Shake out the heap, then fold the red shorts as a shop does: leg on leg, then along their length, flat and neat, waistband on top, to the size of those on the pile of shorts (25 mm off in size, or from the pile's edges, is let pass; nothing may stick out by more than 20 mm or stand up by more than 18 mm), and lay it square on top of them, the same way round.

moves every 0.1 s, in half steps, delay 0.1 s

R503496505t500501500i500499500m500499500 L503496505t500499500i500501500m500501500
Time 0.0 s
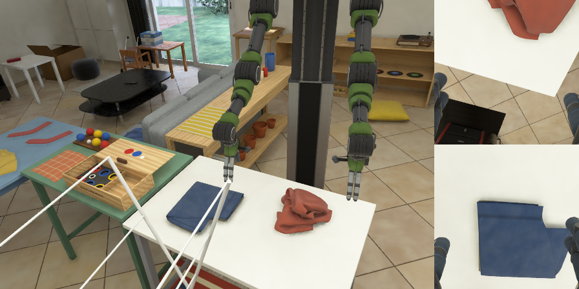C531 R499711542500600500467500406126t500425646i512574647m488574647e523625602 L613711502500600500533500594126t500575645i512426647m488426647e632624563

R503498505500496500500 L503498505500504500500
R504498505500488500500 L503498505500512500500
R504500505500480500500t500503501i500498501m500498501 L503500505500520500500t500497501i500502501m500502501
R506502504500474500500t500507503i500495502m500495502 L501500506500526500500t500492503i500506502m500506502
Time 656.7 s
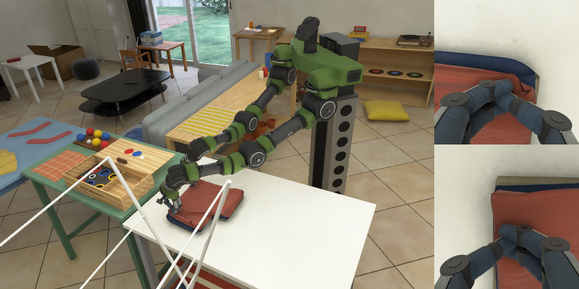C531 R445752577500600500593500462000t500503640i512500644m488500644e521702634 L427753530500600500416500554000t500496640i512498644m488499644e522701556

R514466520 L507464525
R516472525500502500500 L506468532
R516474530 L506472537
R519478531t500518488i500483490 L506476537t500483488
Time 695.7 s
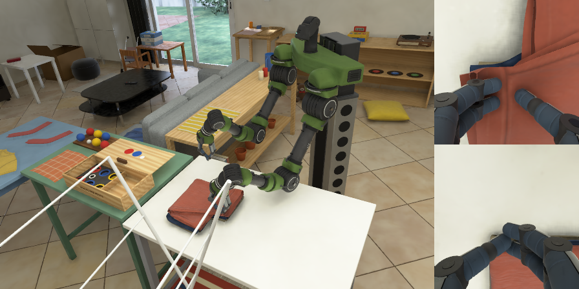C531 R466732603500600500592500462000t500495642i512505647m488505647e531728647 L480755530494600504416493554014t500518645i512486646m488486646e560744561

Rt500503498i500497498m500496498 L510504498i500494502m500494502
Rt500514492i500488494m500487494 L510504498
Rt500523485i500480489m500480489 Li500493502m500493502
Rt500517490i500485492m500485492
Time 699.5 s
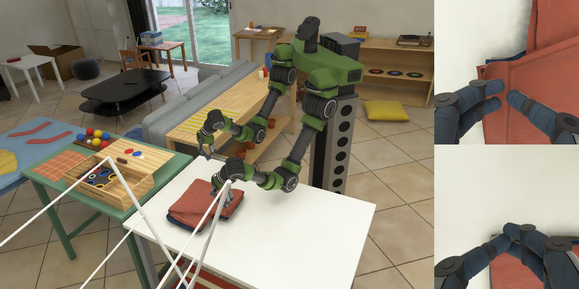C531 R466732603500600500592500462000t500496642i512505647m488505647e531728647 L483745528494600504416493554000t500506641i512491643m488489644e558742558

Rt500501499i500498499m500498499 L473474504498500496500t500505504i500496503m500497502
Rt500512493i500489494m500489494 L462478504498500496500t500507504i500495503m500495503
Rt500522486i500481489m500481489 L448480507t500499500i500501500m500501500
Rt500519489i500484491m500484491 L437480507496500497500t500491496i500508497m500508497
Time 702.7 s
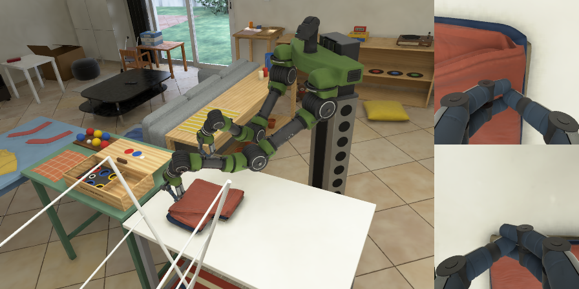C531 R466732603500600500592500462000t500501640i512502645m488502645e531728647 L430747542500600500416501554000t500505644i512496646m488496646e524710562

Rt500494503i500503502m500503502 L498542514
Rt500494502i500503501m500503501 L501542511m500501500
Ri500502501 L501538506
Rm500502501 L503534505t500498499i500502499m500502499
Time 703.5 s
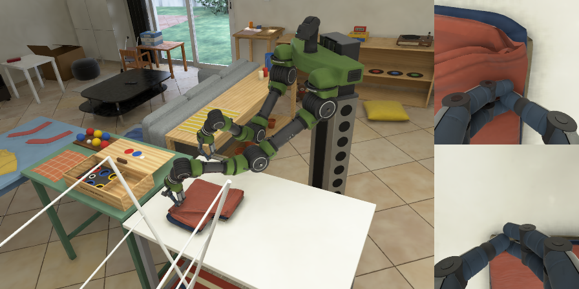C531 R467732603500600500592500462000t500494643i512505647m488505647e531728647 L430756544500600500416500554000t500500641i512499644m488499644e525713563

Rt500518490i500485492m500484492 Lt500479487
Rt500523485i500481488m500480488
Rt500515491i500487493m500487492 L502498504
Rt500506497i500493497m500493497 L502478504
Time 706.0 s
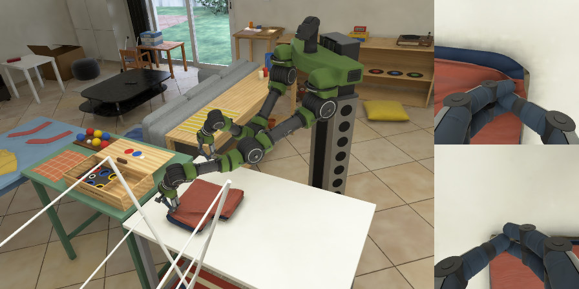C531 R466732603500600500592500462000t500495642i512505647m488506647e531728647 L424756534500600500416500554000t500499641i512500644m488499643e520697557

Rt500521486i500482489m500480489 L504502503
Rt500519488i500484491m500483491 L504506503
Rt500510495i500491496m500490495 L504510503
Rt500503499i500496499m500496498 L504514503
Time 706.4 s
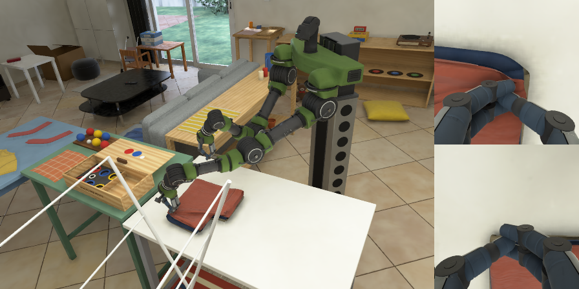C531 R467732603500600500592500462000t500500639i512501644m488501644e531728647 L424756534500600500416500554000t500499641i512500644m488500644e520697557

Rt500497501i500501501m500501500 L504514503
Rt500494503i500504502m500504502 L504514503
L504516505500500500500
L504518505
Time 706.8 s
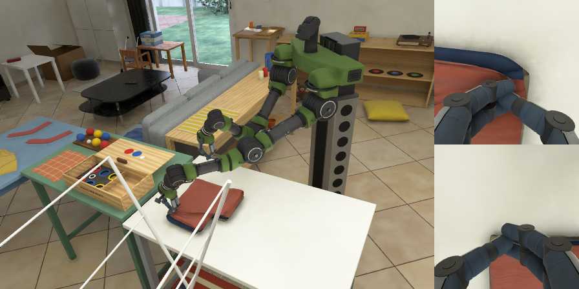C531 R467732603500600500592500462000t500497641i512504646m488503646e531728647 L424756534500600500416500554000t500499641i512500644m488500643e519696557

hold
L506518504
Rt500507496i500493497m500494497 L506520504
Rt500518490i500484492m500485492
Rt500523485i500480488m500480488
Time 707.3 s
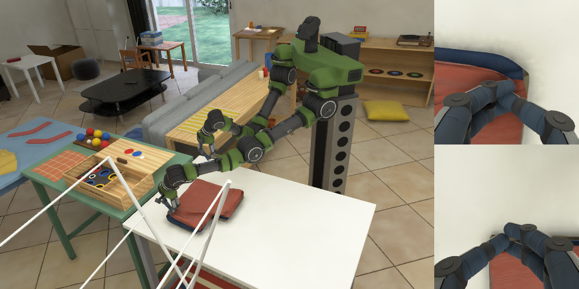C531 R467732603500600500592500462000t500497641i512504646m488503646e531728647 L424757534499600500416499554000t500498641i512500644m488500643e519696557

Rt500514491i500487493m500487493
Rt500506497i500493497m500493497 L506522504
Rt500499500i500499500m500499500
Rt500494503i500503502m500503502
Rt500494503i500504502m500504502
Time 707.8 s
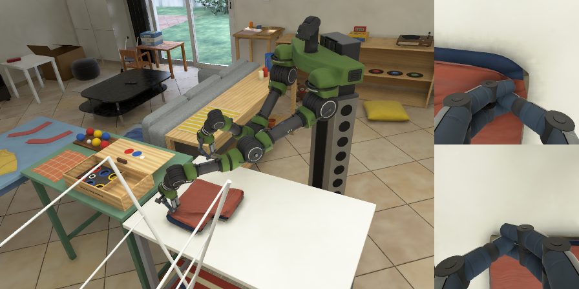C531 R467732603500600500592500462000t500498640i512502646m488503646e531728647 L424757534499600500416499554000t500498641i512500644m488500643e519696557

Rt500495502i500503501m500503501
L504520505
hold
Rt500502500i500498499m500498499
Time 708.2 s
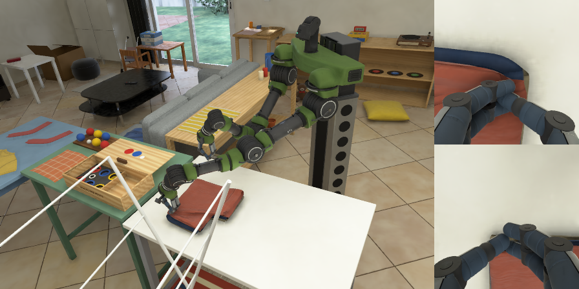C531 R467732603500600500592500462000t500494642i512505647m488505647e531728647 L424757534499600500416499554000t500498641i512500644m488500643e519695557

Rt500514494i500489494m500489494 L506522504
Rt500523487i500481489m500481489
Rt500522486i500481489m500481489 L506520504
Rt500513492i500487493m500487493
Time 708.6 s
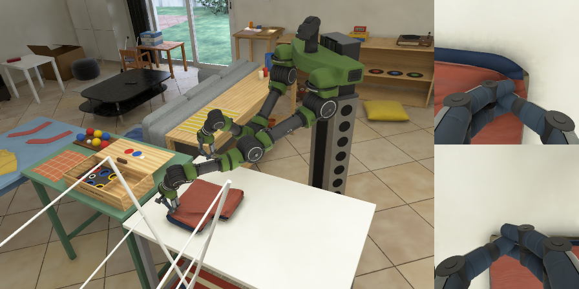C531 R467732603500600500592500462000t500501640i512502645m488502644e531728647 L424757534499600500416499554000t500498641i512500644m488500643e519696557

Rt500506497i500493497m500493497
Rt500500501i500498500m500498500
Rt500494503i500503502m500503502
Rt500494502i500503501m500503501
Rm500502501
hold
Ri500502501
hold
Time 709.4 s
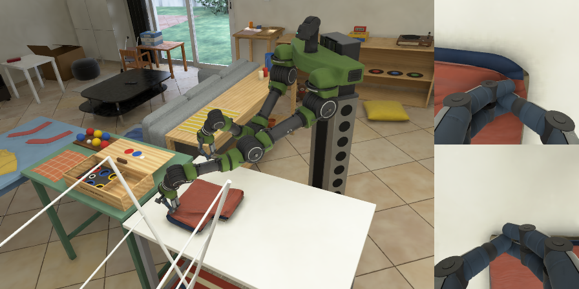C531 R467732603500600500592500462000t500496642i512505646m488505647e531728647 L424757534499600500416499554000t500498641i512500644m488500643e519696557

hold
Rt500498501m500501500 L506512504
Rt500495501i500504500m500504500 L506502504
Rt500487502i500511500m500512500 L506490504
Rt500492502i500508500m500508500 L504478505
Rt500487501i500513500m500513500 L504464505
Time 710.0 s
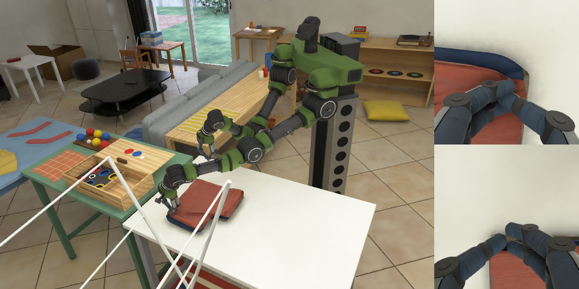C531 R466732603500600500592500462008t500487644i512511647m488511647e531728647 L424756534500600500416500554000t500498641i512500644m488500643e520697557

Rt500494501i500506500m500506500 L504454505i500517491
Rt500490500i500511500m500511500 L506450504t500489493i500510495m500509495
Rt500496500i500505500m500505500 L505454502t500501501i500499500m500499500
Rt500491500i500510500m500510500 L507460501t500519504i500483502m500483502
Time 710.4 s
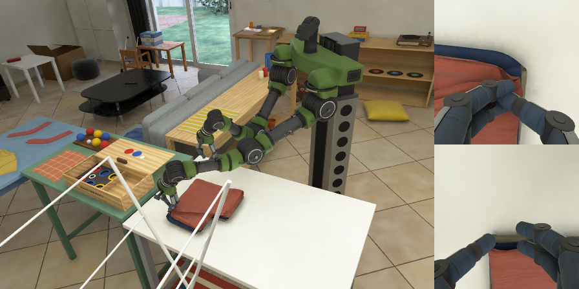C531 R466732603500600500592500462025t500478645i512520647m488520647e531728647 L424751534500600500416500554000t500499641i512500644m488500644e520698557

Rt500496501i500505500m500505500 L509464500t500512504i500491502m500491502
Rt500491501i500509500m500509500 L516466497t500518504i500485502m500485502
Rt500496501i500504500m500504500 L523468493t500507501i500494501m500495501
Rt500491500i500509500m500509500 L532472489t500512500i500488500m500488500
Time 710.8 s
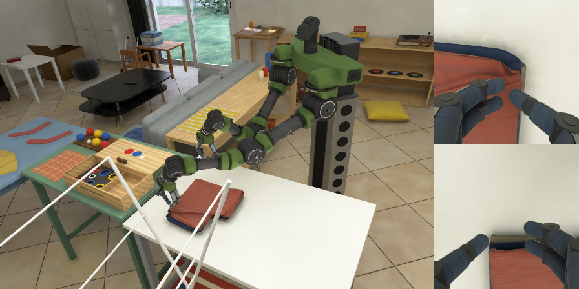C531 R466732603500600500592500462045t500468646i512530647m488530647e531728647 L425745534500600500416500554012t500515645i512486646m488486646e521699557

Rt500497500i500503500m500503500 L540474486t500504500i500496500m500496500
Rt500491500i500509500m500509500 L546476481t500510500i500490500m500489500
Rt500497500i500503500m500504500 L552478480t500504500i500495500m500496500
Rt500490500i500510500m500510500 L556480478t500511500i500488500m500489500
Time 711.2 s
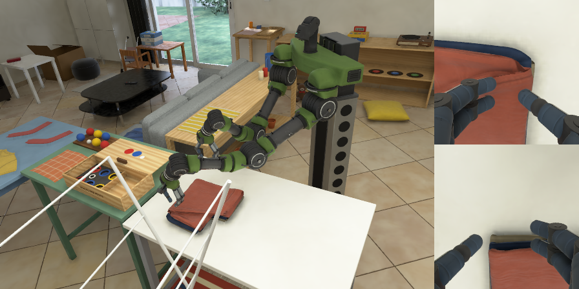C531 R466732603500600500592500462059t500461646i512537647m488537647e531728647 L431741531500600500416500554031t500525645i512477647m488477646e524705555

Rt500497500i500504500m500504500 L560482477t500504500i500496500m500496500
Rt500490500i500510500m500510500 L561486474t500510500i500490500m500489500
Rt500496500i500504500m500504500 L561488474t500504500i500496500m500496500
Rt500490499i500510499m500510499 L559492475501500497500t500511500i500489500m500489500
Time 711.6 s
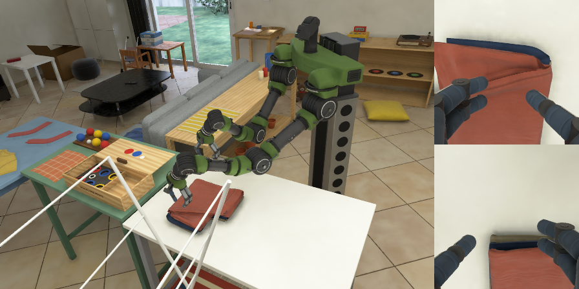C531 R466732603500600500592500462075t500453646i512545647m488546647e531728647 L440738527500600500416500554048t500533645i512468647m488468646e529712553

Rt500496499i500505499m500505499 L556492478t500503500i500496500m500496500
Rt500490500i500510500m500510500 L551494481t500510500i500489500m500489500
L543496484t500516500i500484500m500484500
L531498490t500519500i500481500m500481500
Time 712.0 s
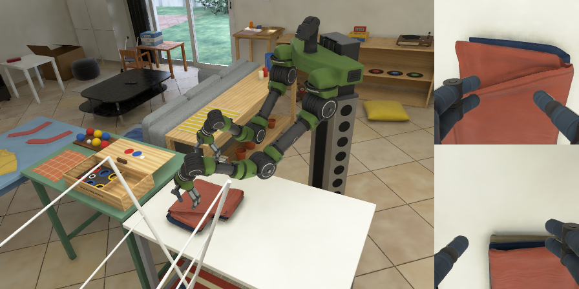C531 R466732603500600500592500462093t500444646i512554647m488555647e531728647 L448738523500600500416500554067t500542646i512459647m488459647e533716552

hold
hold
hold
hold
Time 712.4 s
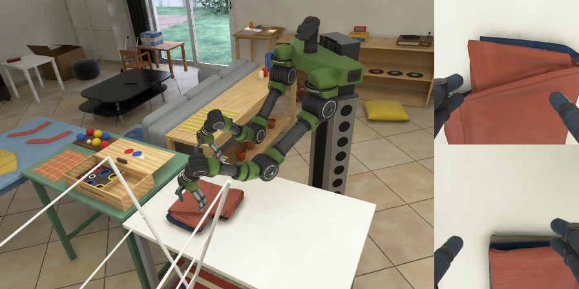C531 R466732603500600500592500462099t500441646i512557647m488558647e531728647 L451738522501600500416500554099t500559646i512443647m488443647e534717551

hold
R501494502 L503494501
R501482502e497482499 L503482501e497482499
R501466502e497464499 L501464502e497464499
R502446504e496448497 L501444502e497446499
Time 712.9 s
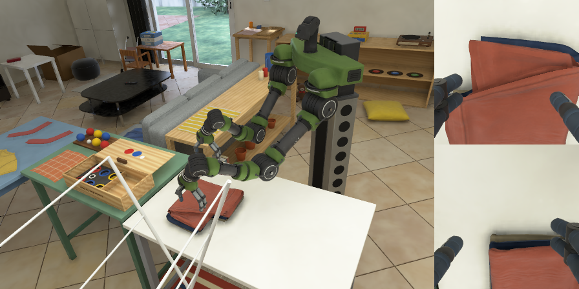C531 R466730603500600500592500462099t500441646i512557647m488558647e531726647 L451736521501600500416500554099t500559646i512443647m488442647e534715551

R504434503e496438497 L502432504e496438500
R504432503e496436497 L502430504e496436500
R501434502e496436497 L502432504e497436499
R501440502e497438499 L501438502e497438499
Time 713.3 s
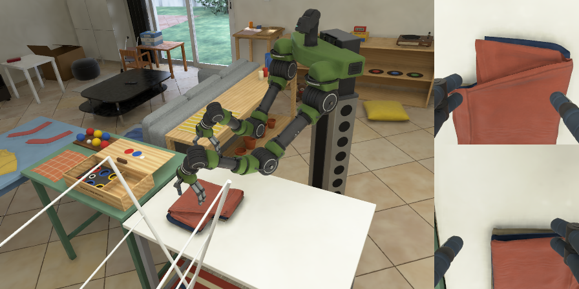C531 R466722603500600500592500462099t500441646i512557647m488558647e530719647 L451727522501600500416500554099t500559646i512443647m488442647e533709551

R501442502e497440499 L501442502e498440501
R502444504e498442501 L503444501e498442501
R502452504e501446502 L504450503e501446502
R502468504e502458504 L504466503e501458502
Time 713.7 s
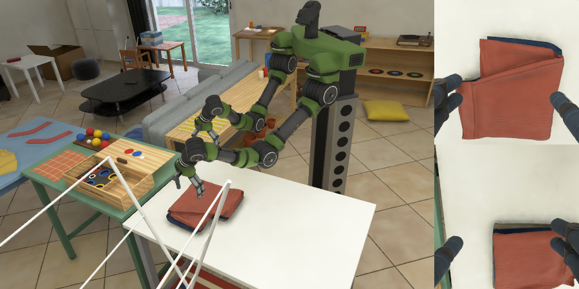C531 R466712603500600500592500462099t500441646i512557647m488558647e530708647 L451717521501600500416500554099t500559646i512443647m488442647e533698551

hold
hold
hold
hold
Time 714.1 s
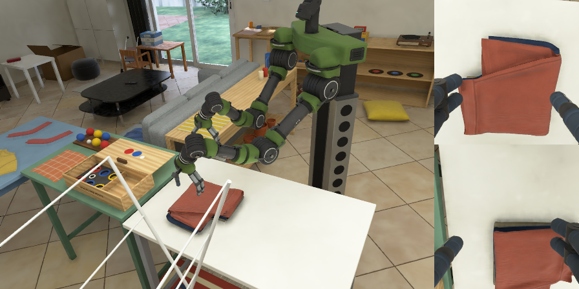C531 R466710603500600500592500462099t500441646i512557647m488558647e531705647 L451715521501600500416500554099t500559646i512443647m488442647e534695551

hold
hold
L511500506
L520506510
L531514514501500502500
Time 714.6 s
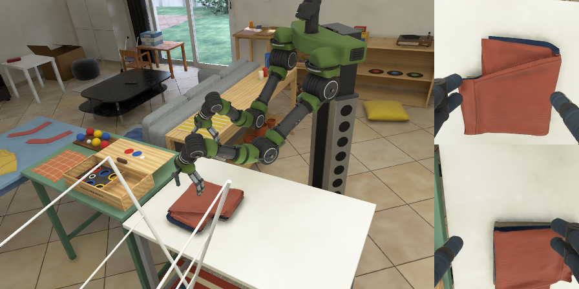C531 R466710603500600500592500462099t500441646i512557647m488558647e531705647 L451715522501600500416500554099t500559646i512443647m488442647e535696551

L539518517
L544526519502500504500
L550530521502500504500
L550536523502500504500
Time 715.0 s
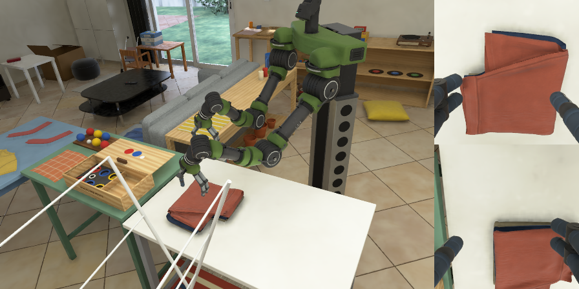C531 R466710603500600500592500462099t500441646i512557647m488558647e531705647 L456718523500600501416499554099t500559646i512443647m488442647e538701553

L552540522502500504500
L550544521502500504500
L550548521502500504500
L546550518502500504500
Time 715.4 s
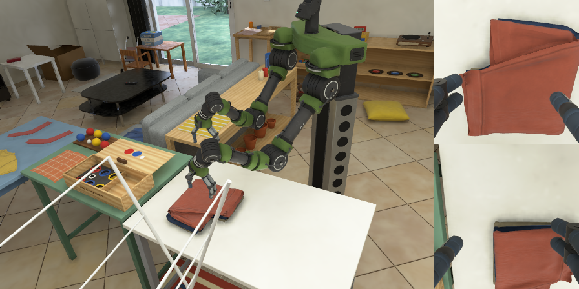C531 R466710603500600500592500462099t500441646i512557647m488558647e531705647 L464725527497600502416497554099t500559646i512443647m488442647e547711557

L543554517503500505500
L539556517
L535558514502500504500
L531560514
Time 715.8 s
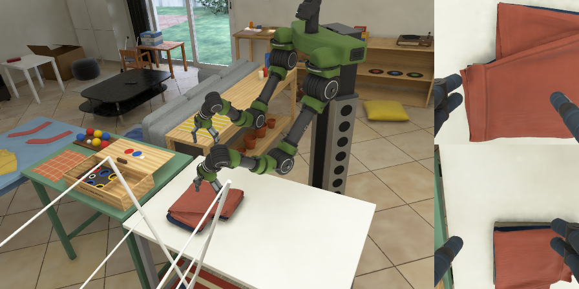C531 R466710603500600500592500462099t500441646i512557647m488558647e531705647 L471734529495600503416494554099t500559646i512443647m488442647e555718560

L527560511
L520560510
L514558507
L509556505
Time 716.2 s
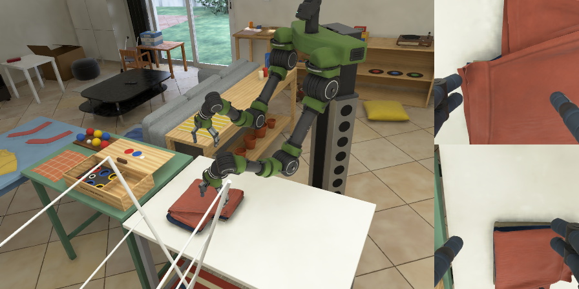C531 R466710603500600500592500462099t500441646i512557647m488558647e531705647 L474742530494600503416493554099t500559646i512443647m488442647e559722563

L505550502
L504544503
L503536501
hold
